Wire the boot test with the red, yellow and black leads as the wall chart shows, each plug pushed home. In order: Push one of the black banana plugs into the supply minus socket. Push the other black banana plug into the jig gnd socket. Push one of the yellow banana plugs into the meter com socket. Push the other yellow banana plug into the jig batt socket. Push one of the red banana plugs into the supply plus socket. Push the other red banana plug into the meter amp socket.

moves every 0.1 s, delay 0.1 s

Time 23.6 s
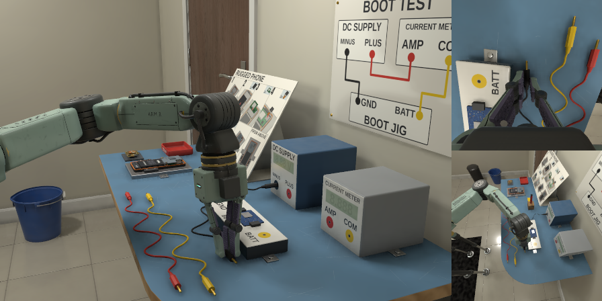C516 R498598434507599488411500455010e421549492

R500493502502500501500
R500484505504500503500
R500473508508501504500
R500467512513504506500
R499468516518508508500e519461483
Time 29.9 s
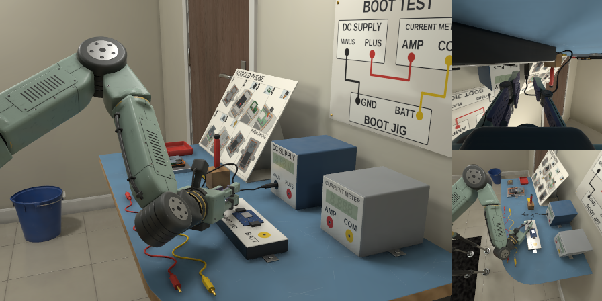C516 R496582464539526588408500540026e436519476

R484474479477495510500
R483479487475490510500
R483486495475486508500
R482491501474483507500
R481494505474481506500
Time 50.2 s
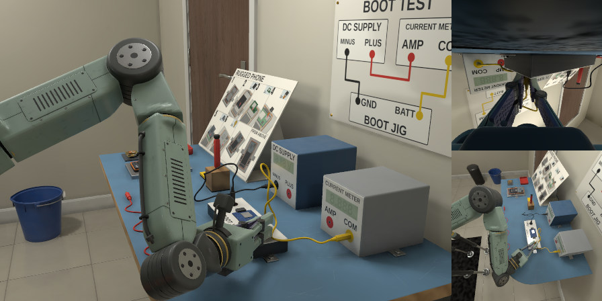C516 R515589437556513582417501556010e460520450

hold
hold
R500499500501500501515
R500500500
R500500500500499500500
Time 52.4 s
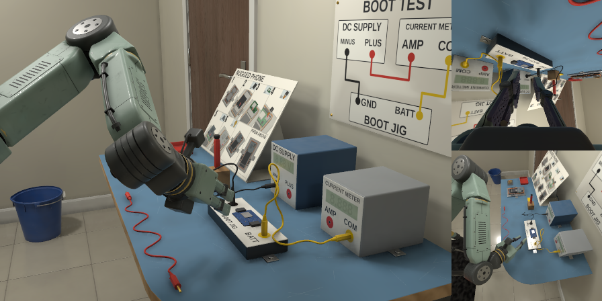C516 R490576440532562572409500541026e429511476

R463503547485486506500e437511536
R463503545485486505500e436515531
R463504546484486504500e433520527
R463503547484486503500e431518519
R463503546484486502500e431514510
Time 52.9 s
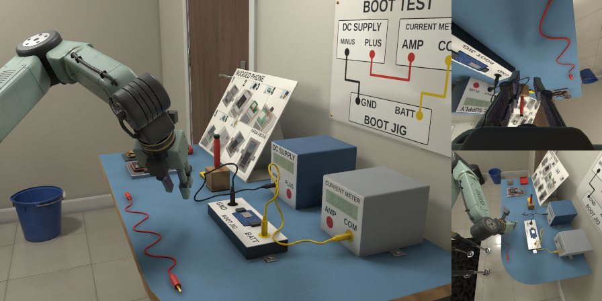C516 R468578468508585553401500514026e393520492

R464503545484486502500e435516505
R464503545483487501500e441524502
R464502545483487500500e446526499
R464503545484486499500e451522495
R465504543485486499500e459513491
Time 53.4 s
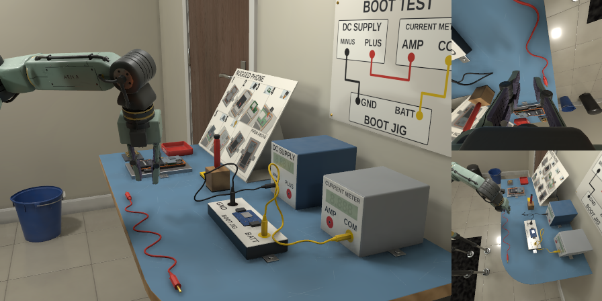C516 R451579489498596527400500492026e362531492

R469508538487485498500e467511491
R476512530490485498500e478512494
R486515518494487499500
R493515509497489499500
R498511503500493500500
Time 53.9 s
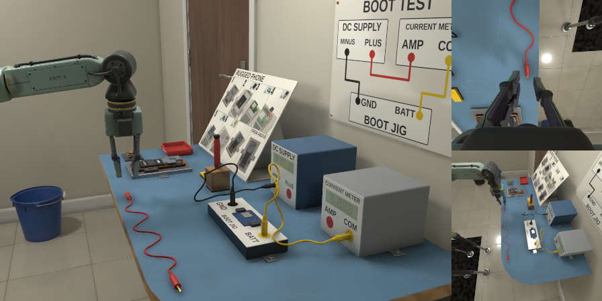C516 R438585505497600507406500467026e351538489

R499507501500495500500
hold
R500502500
hold
hold
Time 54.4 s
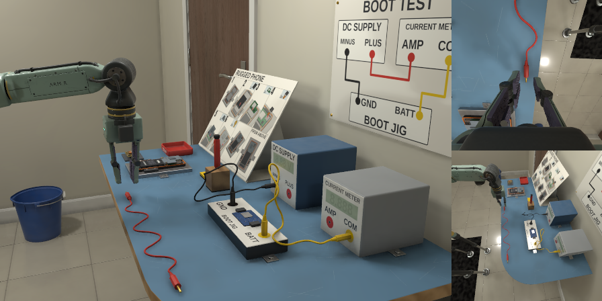C516 R438588506497600506408500461026e351539490

hold
R502504497501500500493
R504509493
R504515492500501500500
R503518494
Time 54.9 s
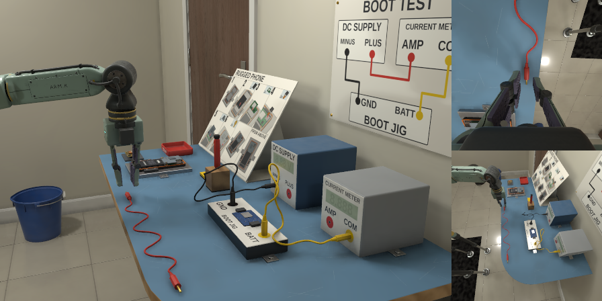C516 R439591504497600507408500461019e351540490

R502517497e500505501
R501513498
R500509499
R500505500
R500502500
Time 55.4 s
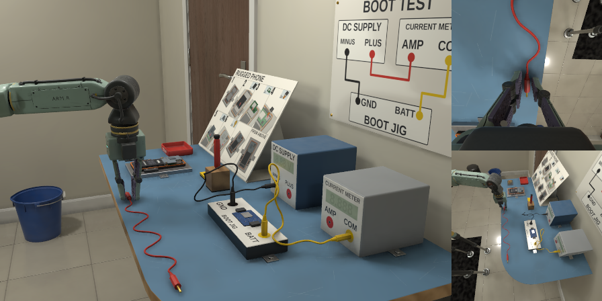C516 R439598502497600507408500462019e351543491

hold
R500500500500500500481
hold
hold
hold
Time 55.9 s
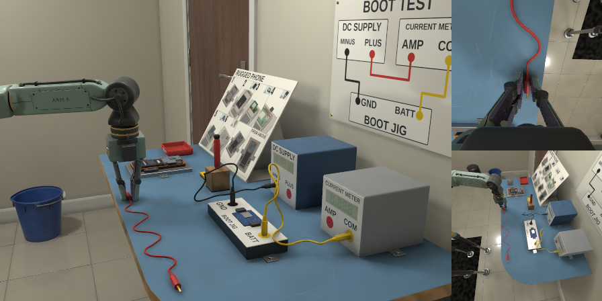C516 R439598502497600507408500462011e351543491

hold
hold
hold
hold
R503494499
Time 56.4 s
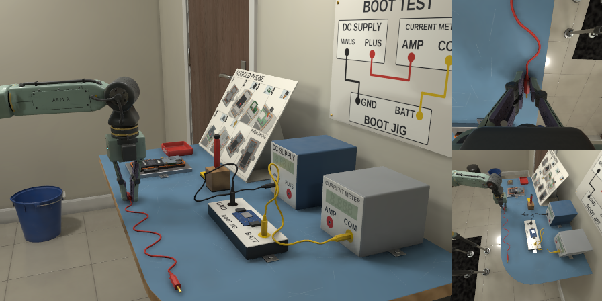C516 R439598502497600507408500462010e351543491

R507485499500501500500
R512474498500503500500
R515467497500504500500
R521458496500506500500e523475503
R527453495500509500500
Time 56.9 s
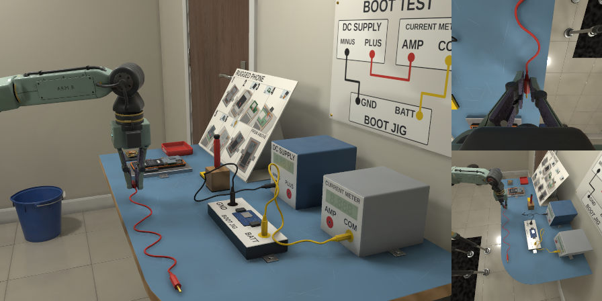C516 R445586501498600507406500466010e359535492

R533456492500516500500
R539462489500523500500
R541473487500528500500e541488504
R540484486500530500500e539495504
R541489486500532500500e539498503
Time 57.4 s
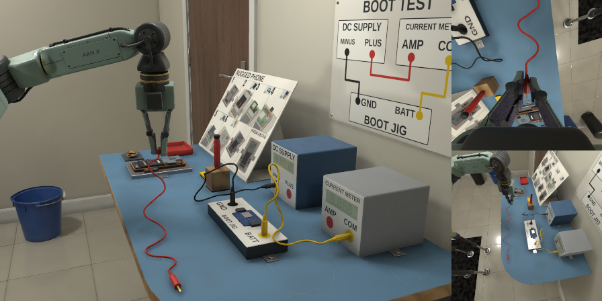C516 R467565495500600507401500510010e379528495

R539490486500532500500e537499501
R539489486500532499500e537499499
R540489486500531499500e537500498
R543490487500532499500e542501496
R546492488501532499500e544501493
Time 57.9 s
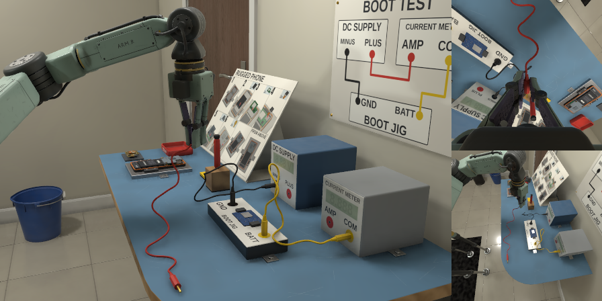C516 R486560488504600505420500559010e401527494

R552495491501530499500e549501489
R555501494500526499500e550501485
R553514497500522499500
R547528499501517499500
R532542501501511499500
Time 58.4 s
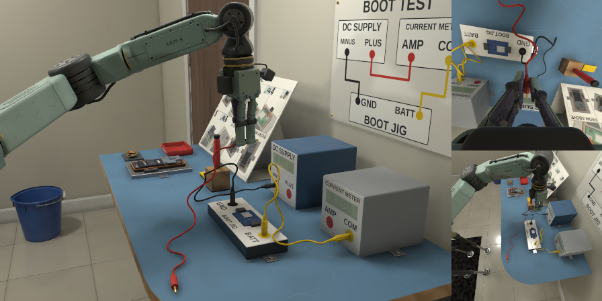C516 R513562485506600502457500590010e426531487

R518551502501505499500e507525503
R507550502e497524507
R503544502500500499500e497520506
R501533501
R500523501
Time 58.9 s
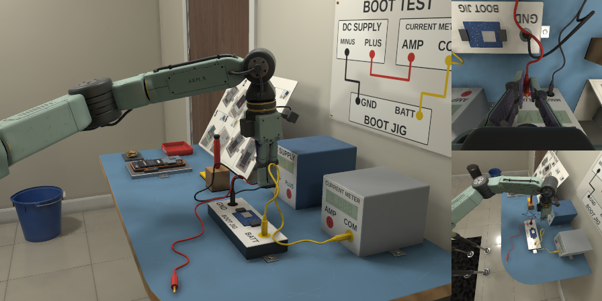C516 R521586485506600502464500593010e428542488

R500514500
R501508500
hold
R500501500
hold
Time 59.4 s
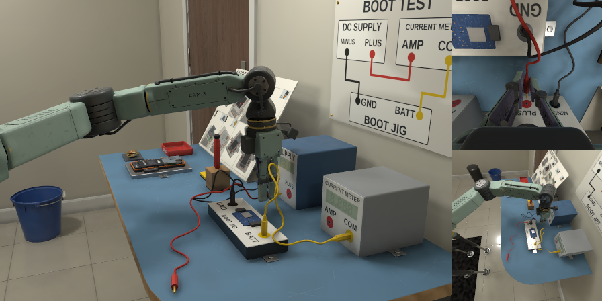C516 R521591485507600502464500593010e428545489

hold
hold
R503501501
R506502503
R508502503
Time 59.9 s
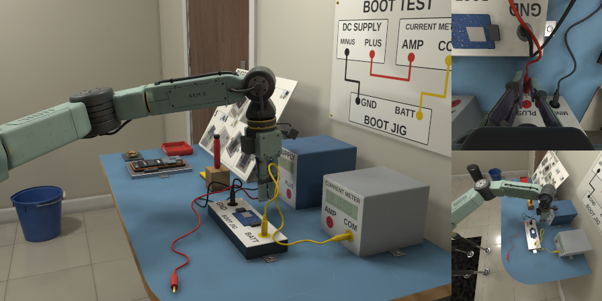C516 R522592486507600502464500593010e429545488

R508501503
R508500503
R507500503
R507500502
R507500502
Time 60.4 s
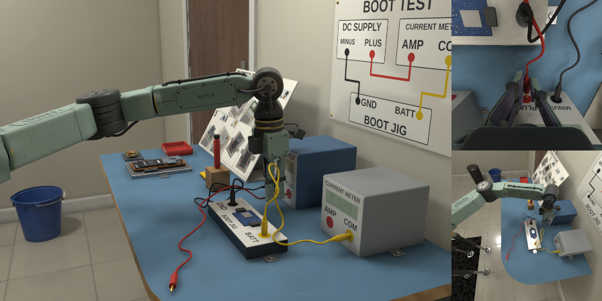C516 R526592487507600502464500593010e433545486

R508500503
R509500504
R510500504
R510501504
R509501504
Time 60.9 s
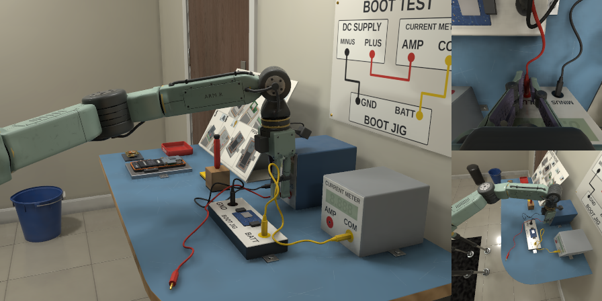C516 R530592488505600502464500593010e437545483

hold
hold
R502501501
R499501500
R498500500
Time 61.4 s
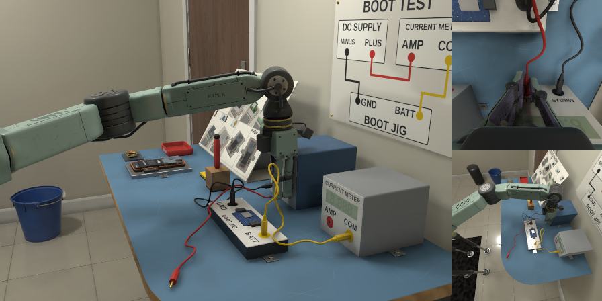C516 R530592488507600502464500593010e437546484

hold
R499500500
hold
R499500500500500500515
R500500500
R501500501e501496499
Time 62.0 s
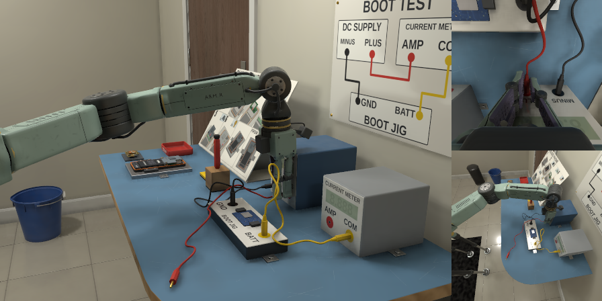C516 R530592488507600502464500593018e436546484

hold
hold
hold
R498492499
R495484498
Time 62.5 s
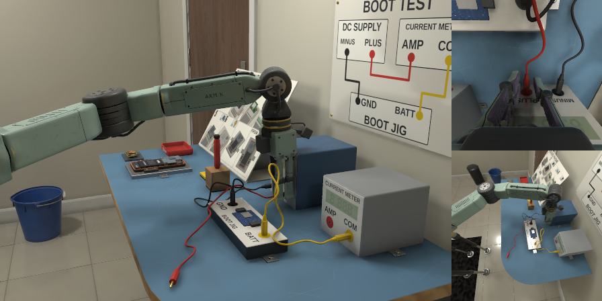C516 R530592489507600502464500593026e436544484

R492472497
R491463497
R489453496e495475498
R485448494500499501500e494471497
R476450491499496502500e488473500
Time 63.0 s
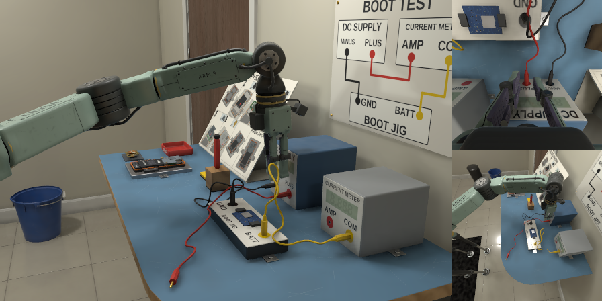C516 R525573487507600503464500593026e433534484

R466459487498493504500e481479504
R456474483497489506500e473485509
R450489478497485507500e464482510
R451502471496483507500e463485510
R456508464496482506500e468493509
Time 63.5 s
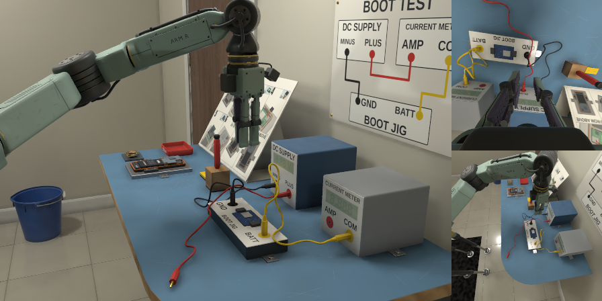C516 R503558477499600500447500585026e417524488

R466514456497482504500e477499507
R475518451497482502500e485500504
R480520448498482501500
R483521447499482501500e500505502
R485521446499482501500e505504501
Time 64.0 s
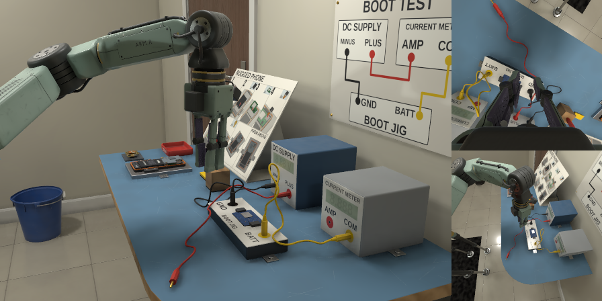C516 R487567450496600496420499560026e409523490

R485521446498482500500e507499498
R484522446499482500500e508495496
R485523448499482500500e514501496
R488524456498482500500e516509498
R490524464498482500500e518517500
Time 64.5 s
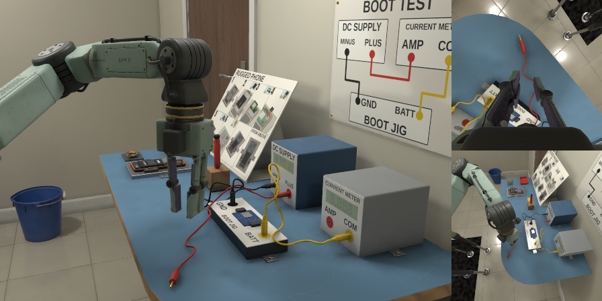C516 R479579423498600494405500530026e415523489

R494521478499485500500e513515501
R497519488499489500500
R499513496499493500500
R500508499499495500500
hold
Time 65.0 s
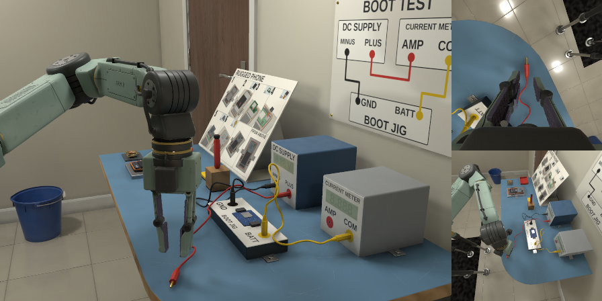C516 R477587417499600493401500513026e419528489

R500501500
hold
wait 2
R500506499500500500494
R499512498
R499516499
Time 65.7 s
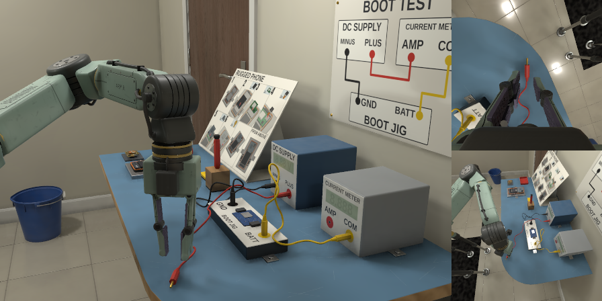C516 R477589416499600493401500511023e419529489

R500518499e502504500
R500516499
R500512500
R500508500
R500505500
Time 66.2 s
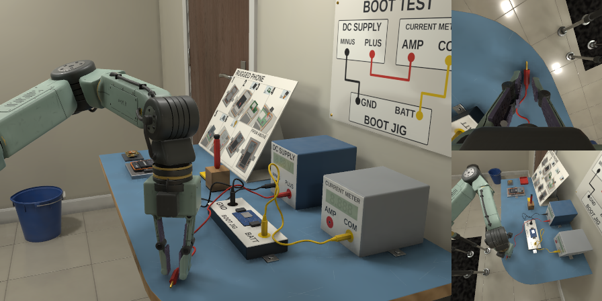C516 R477597416499600493401500511020e420532490

R500502500
hold
R500501500500499500480
hold
hold
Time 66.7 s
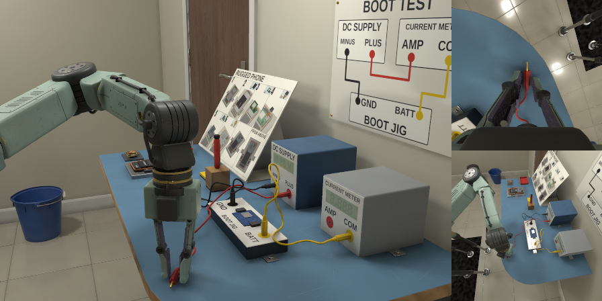C516 R477598416500600493401500510012e420532490

hold
hold
hold
hold
hold
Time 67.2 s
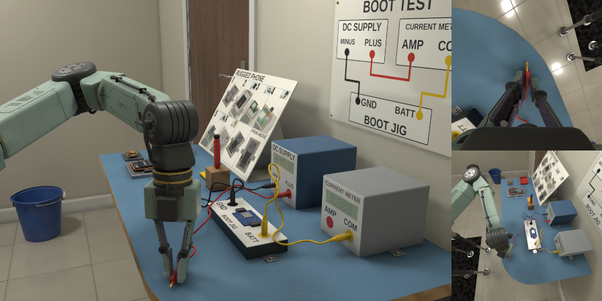C516 R477598416500600493401500510010e420532490

hold
hold
R501492502500498500500
R502483504500495500500
R503471506500491500500
R505462508500487500500e491479496
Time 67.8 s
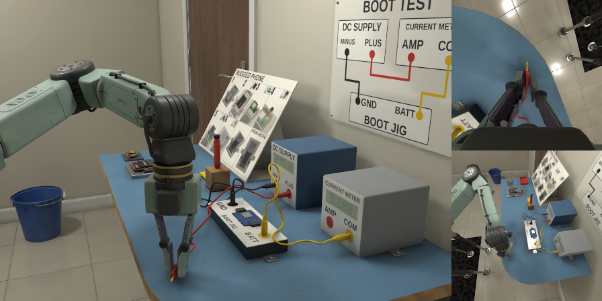C516 R478591417500600493400500503010e418529490

R510454515500480501500e492485498
R514452522500474501500e493490499
R518461527500469500500e492487498
R520472529500467500500e495491498
R522479531500466500500e499498499
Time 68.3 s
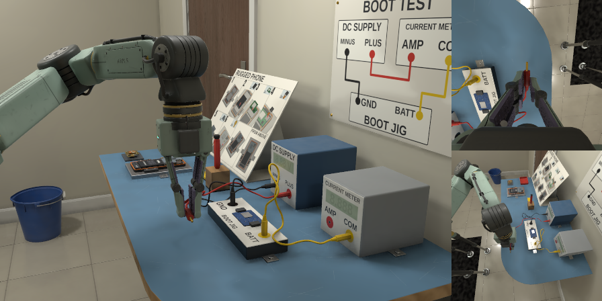C516 R485571428503600493408500461010e414522489

R522483531500466500500
R522483530501466500500
R523483530501466500500e504491495
R526485528501466500500e510498496
R529488526501466499500e514495493
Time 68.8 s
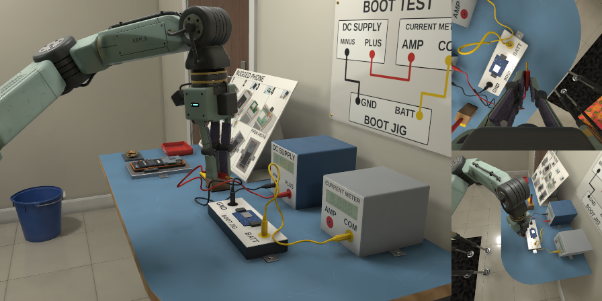C516 R497561444506600496450499413010e416520487

R535491523501466499500e519491488
R541493519501466499500e529496485
R548497509501467500500e540504481
R552502499501468499500e546504475
R551513487501474499500e544505472
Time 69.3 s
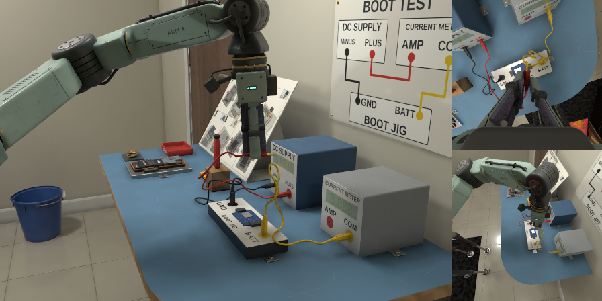C516 R519557453506600500511499401010e434519477

R544525479501482499500e538509475
R531542482501489499500e526517487
R517554491500495498500e512524502
R507555497e503525509
R503548499500500499500e501522508
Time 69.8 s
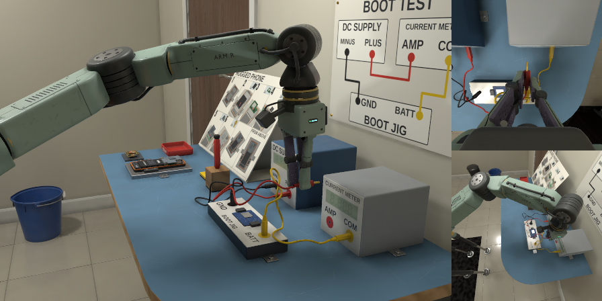C516 R535577447506600502536500407010e446528472

R501535500e500516506
R501525500e501512504
R500514500e501507502
R500508499e500504501
R500504500
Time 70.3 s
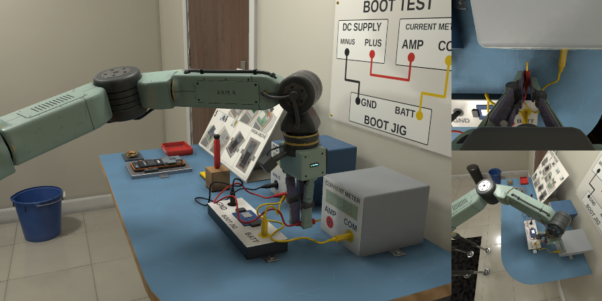C516 R536591447507600503536500407010e446534474

hold
hold
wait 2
R503501501
R506502502
R508502503
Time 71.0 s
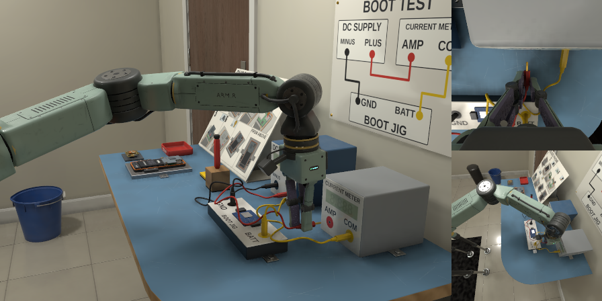C516 R537592447507600503536500407010e447535473

R509501503
R508500502
R507500502
R507500503
R507501503
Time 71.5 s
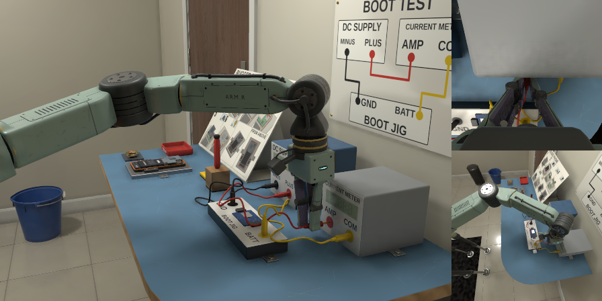C516 R541592449507600503536500407010e450536471

R508501503
R509500504
R510500504
R510501504
R509501503
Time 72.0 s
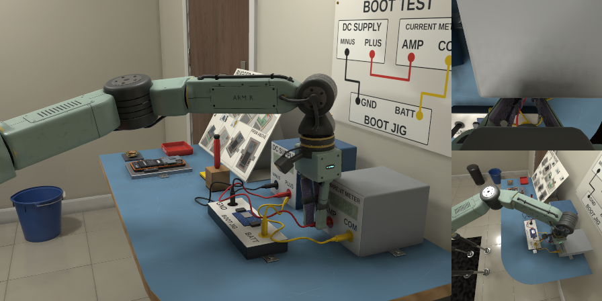C516 R544592450506600502536500407010e453537468

hold
hold
R502501501
R499501500e496496504
Re496496503
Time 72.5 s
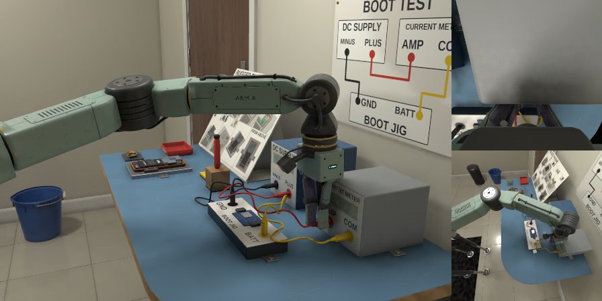C516 R545592450506600503536500407010e453536468

R499500500
hold
hold
R500500500500500500515
R501500500
hold
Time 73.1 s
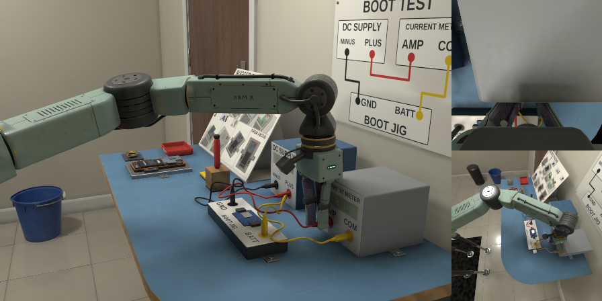C516 R545592450507600503536500407014e453536468

hold
hold
hold
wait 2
R498493500
R496484499
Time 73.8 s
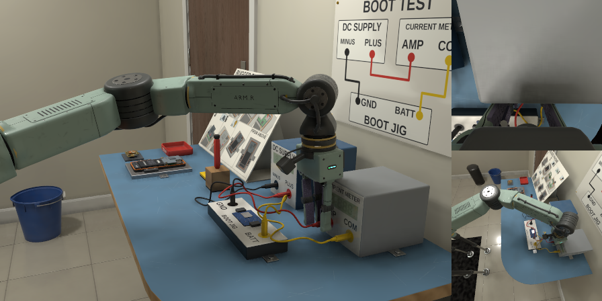C516 R544590450507600503536500407026e452536468

R493474497
R491465496e494481499
R490454496e493475497
R488449496500500501534e494475495
R489452497e495477494
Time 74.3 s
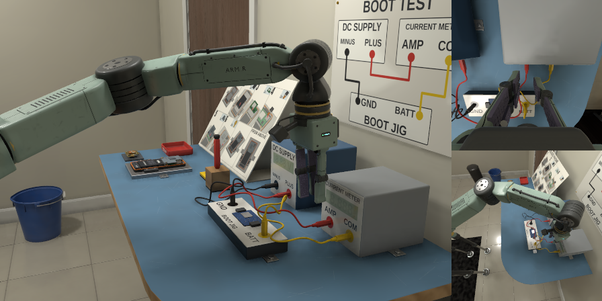C516 R540571448507600503536500407026e449525468

R492462497e496481493
R495471498
R497476498
R498483499
R499488499
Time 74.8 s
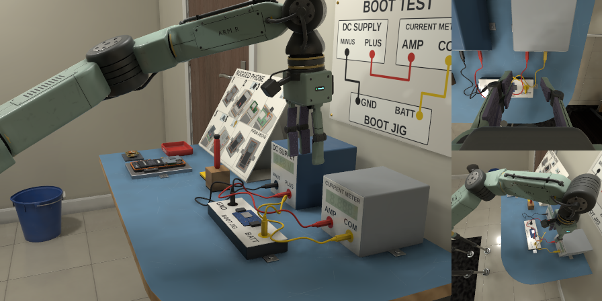C516 R537555447507600503536500407060e448518465

R499492500
R500494500
hold
hold
hold
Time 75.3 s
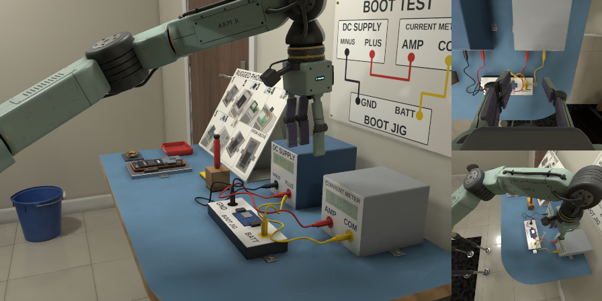C516 R537552447507600503536500407060e448517464

hold
hold
hold
hold
hold
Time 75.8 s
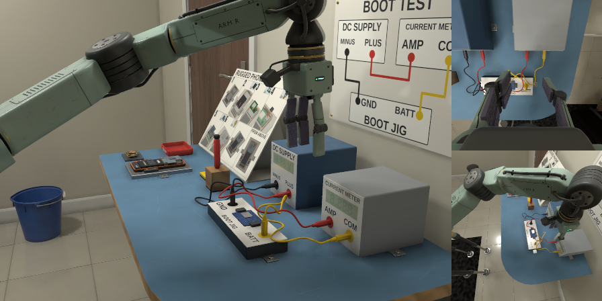C516 R537553447507600503536500407060e448517464

hold
hold
hold
hold
hold
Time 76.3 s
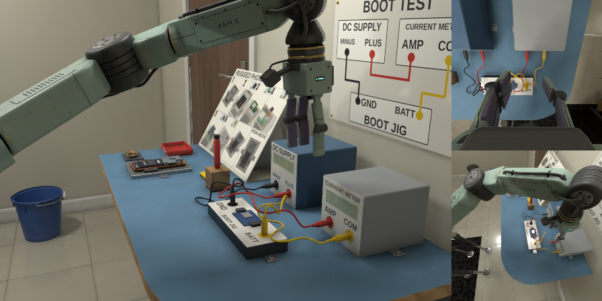C516 R537553447507600503536500407060e448517464

done
